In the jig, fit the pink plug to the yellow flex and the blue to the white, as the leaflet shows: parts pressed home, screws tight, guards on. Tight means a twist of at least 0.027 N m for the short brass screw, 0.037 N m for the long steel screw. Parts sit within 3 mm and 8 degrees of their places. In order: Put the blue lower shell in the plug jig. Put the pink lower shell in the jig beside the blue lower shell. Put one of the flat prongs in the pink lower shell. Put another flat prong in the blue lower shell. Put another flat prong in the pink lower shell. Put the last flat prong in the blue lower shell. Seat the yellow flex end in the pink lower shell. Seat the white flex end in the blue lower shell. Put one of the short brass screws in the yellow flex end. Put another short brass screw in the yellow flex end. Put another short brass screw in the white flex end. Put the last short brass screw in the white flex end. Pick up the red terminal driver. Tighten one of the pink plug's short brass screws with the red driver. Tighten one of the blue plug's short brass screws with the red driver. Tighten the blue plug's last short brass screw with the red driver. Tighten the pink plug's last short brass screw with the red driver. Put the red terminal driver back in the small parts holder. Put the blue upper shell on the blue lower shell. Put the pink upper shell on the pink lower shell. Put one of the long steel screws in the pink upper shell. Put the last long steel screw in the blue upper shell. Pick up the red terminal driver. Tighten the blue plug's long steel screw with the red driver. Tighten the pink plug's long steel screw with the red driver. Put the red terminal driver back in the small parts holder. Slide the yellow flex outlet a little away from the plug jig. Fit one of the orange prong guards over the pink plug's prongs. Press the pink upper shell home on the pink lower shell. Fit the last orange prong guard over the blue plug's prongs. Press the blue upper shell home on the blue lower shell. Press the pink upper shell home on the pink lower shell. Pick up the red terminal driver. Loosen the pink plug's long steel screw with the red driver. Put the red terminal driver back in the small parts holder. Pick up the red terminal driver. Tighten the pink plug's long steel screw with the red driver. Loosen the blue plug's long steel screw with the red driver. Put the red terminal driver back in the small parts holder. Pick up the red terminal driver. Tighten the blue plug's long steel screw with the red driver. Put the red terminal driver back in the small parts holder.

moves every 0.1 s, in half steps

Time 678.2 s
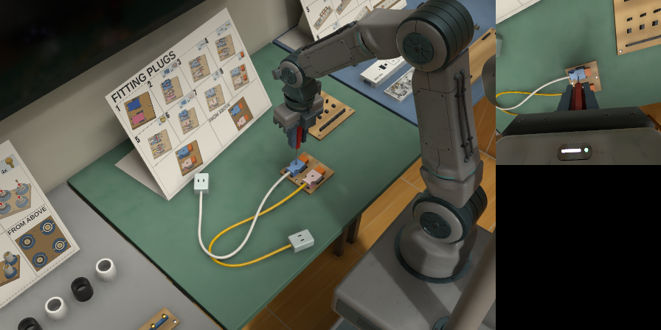C550 R523768494500600500582500557020e572653446

R502502501499626502500
R502502501499626502500
R500502500500626500500
R500502500500628500500
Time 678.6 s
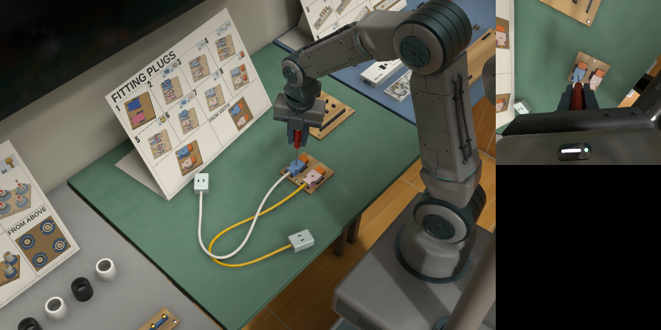C550 R524768494499600500596501472020e570653444

R501502498500618500500
R501498498502568501500
R500494500500506500500
R500492500500442500500
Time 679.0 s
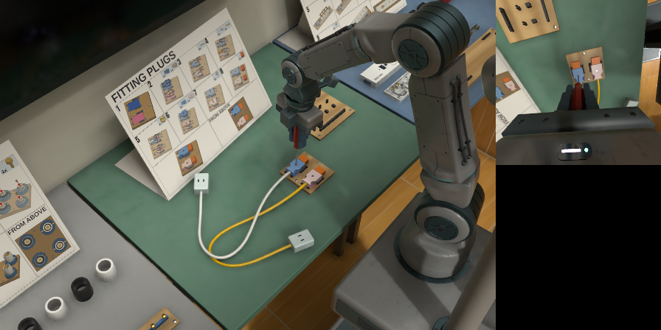C550 R524767493499600501563501423020e570653442

R499494502500398500500
R500498500500378500500
R500500500500374500500
R500500500500374500500
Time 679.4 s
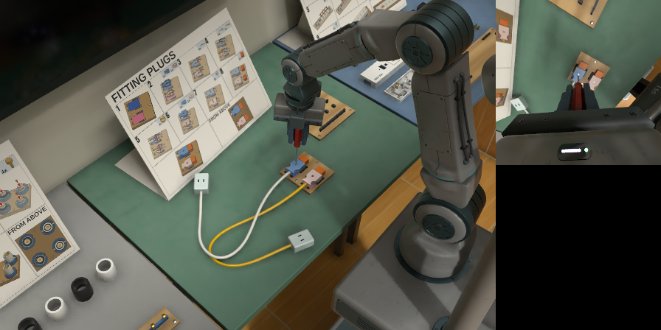C550 R524767494499600500600501490020e571653444

R500500500501374498500
R499500502501374498500
R500500500498374499500
R500500500498374499500
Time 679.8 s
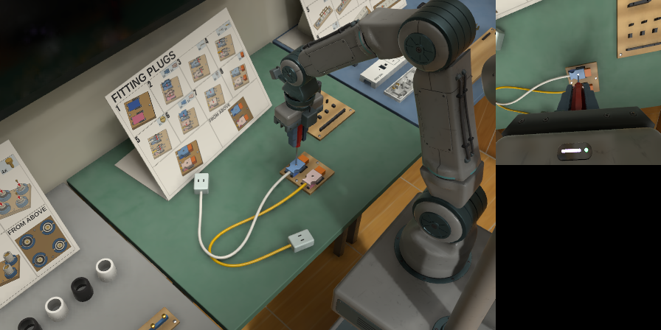C550 R524767494500600500570500572020e573653446

R500500500500374500500
R498500499500372500500
R498500499500372500500
R500502500500374500500
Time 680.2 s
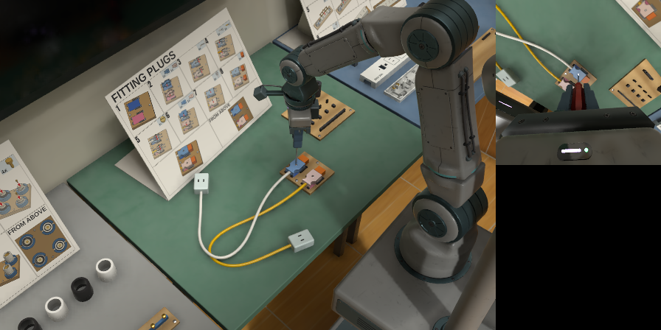C550 R523767494500600500487500599020e574653447

R500502500500382500500
R501504498500424500500
R500504500500470500500
R503502497
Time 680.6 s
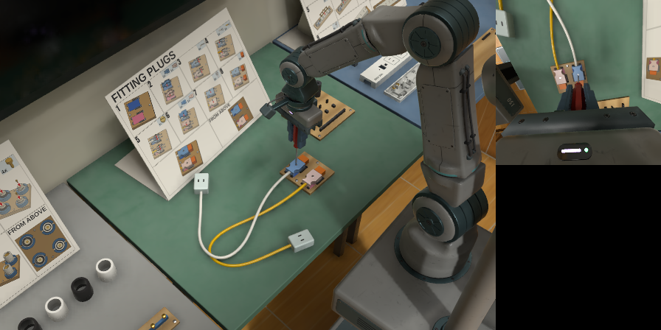C550 R523768494500600500436500577020e575653449

R503502497
R501502498
R497502501
R497504501500508500500
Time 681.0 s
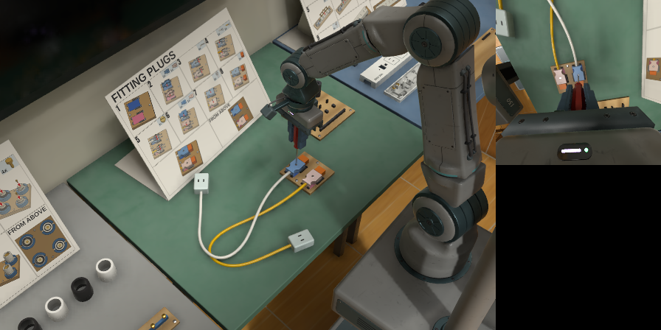C550 R523768493500600501436499577020e575653448

R499502502500516500500
R500502500500514500500
R500502500500508500500
hold
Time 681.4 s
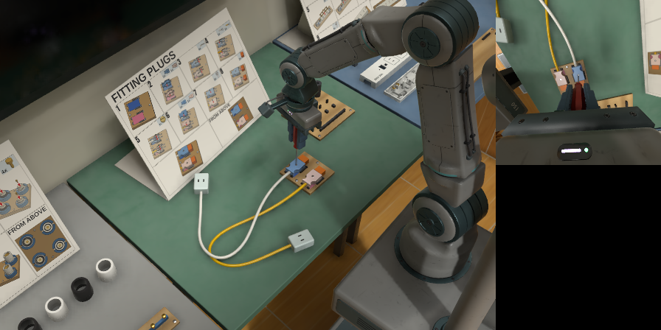C550 R523768493500600501443500582020e574653448

hold
hold
R500502500500550500500
R500502500500600500500
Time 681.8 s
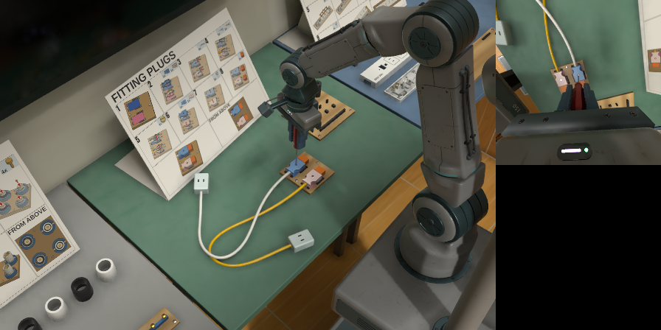C550 R523768493500600501445499584020e574653448

R499502502500624500500
R501502503499626502500
R502502501499628502500
R500502500500628500500
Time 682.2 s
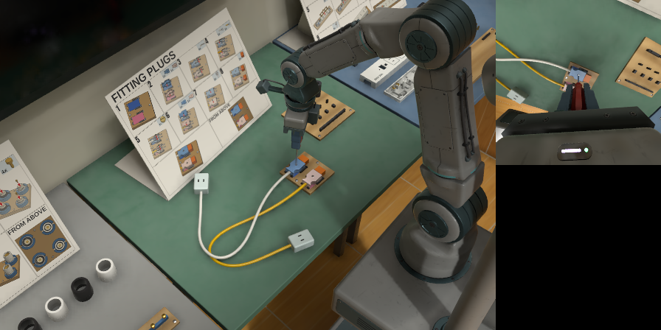C550 R524768494499600500538500592020e573653446

R500502500500628500500
R500502500500628500500
R500502500500628500500
R500502500498628499500
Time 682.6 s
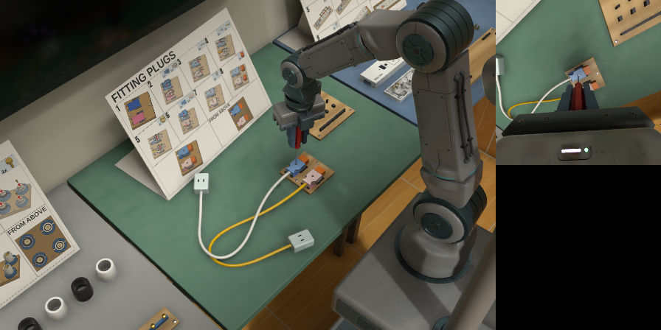C550 R523768494500600501596500527020e571653445

R500502500499628502500
R502502501499626502500
R500502500500626500500
R500502500500618500500
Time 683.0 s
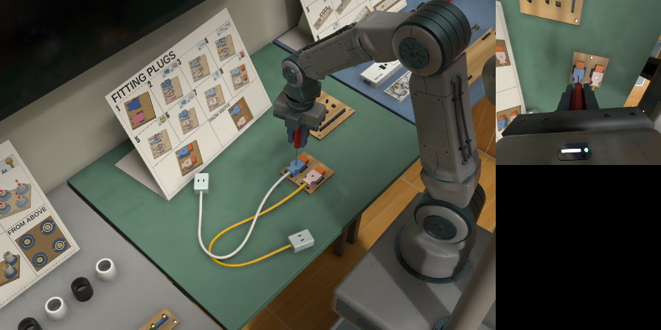C550 R524768494499600500581501442020e570653443

R500498500500568500500
R500494500500506500500
R500492500500442500500
R500494500500398500500
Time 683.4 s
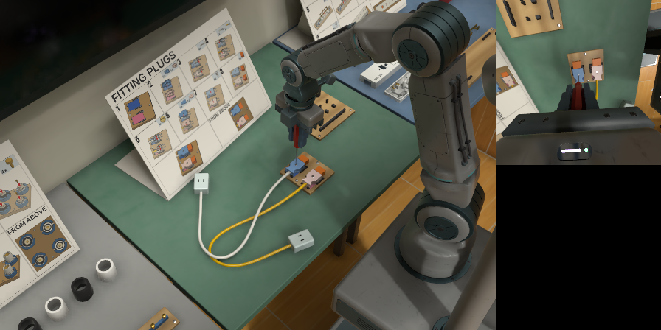C550 R524767494500600500567501426020e570653442

R502498501500378500500
R499500502500374500500
R500500500500374500500
R500500500500374500500
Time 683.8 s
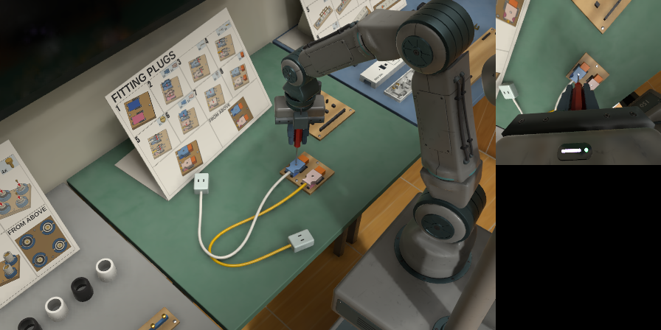C550 R524767494499600501600501502020e572653444

R500500500500374500500
R500500500501374498500
R500500500501374498500
R500500500500374500500
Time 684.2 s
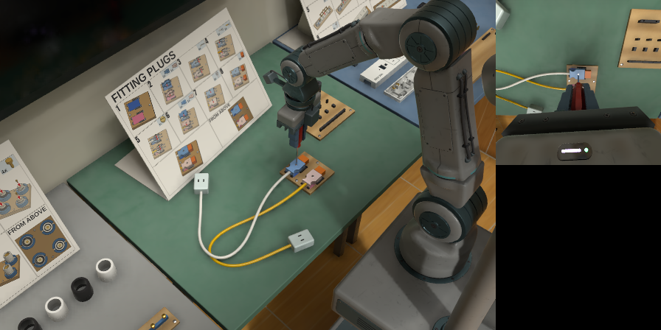C550 R524767494500600501552499585020e573653446

R497500501498374499500
R498500499500374500500
R498502499500374500500
R501502498500382500500
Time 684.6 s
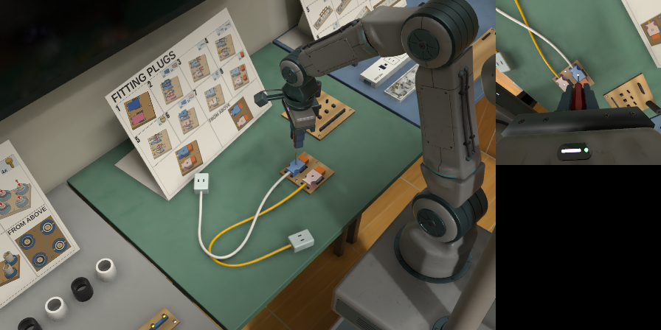C550 R523767494500600500477500597020e574653448

R500504500500422500500
R500504500
R503502499
R505502497
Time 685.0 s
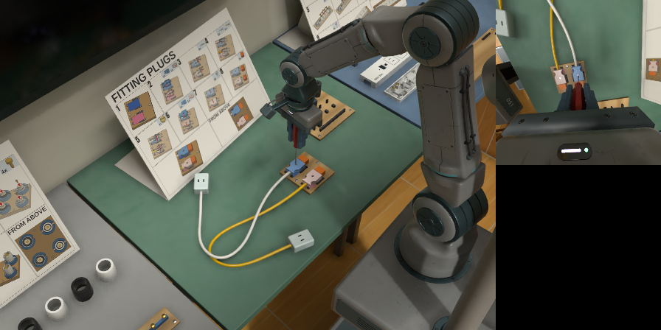C550 R523768493500600501436499577020e575653448

R503502499500500500500
R497502501500502500500
R497502501500510500500
R499502502500516500500
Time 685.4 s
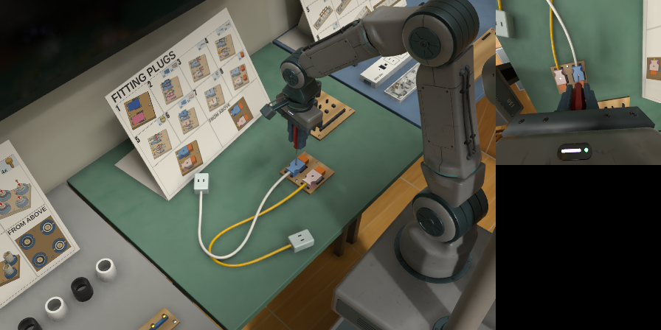C550 R523768493500600501438499579020e575653448

R500502500500514500500
hold
hold
hold
